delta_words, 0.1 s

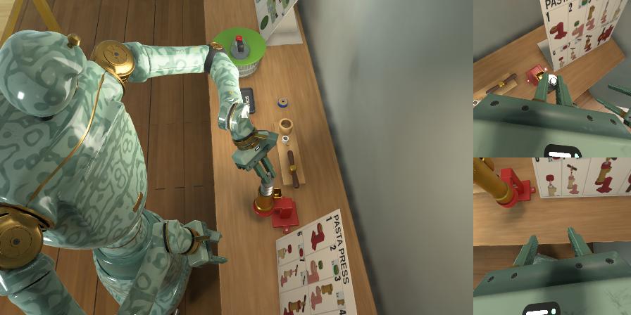R -54 1022 321, 55 82 13, 24 0 -97, 60. L 83 903 486, 45 80 -39, -67 1 -75, 15. Camera 1198, -1 85 52, 100 1 0

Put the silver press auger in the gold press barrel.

R right 0 L down 30 tipaway 0 close 15
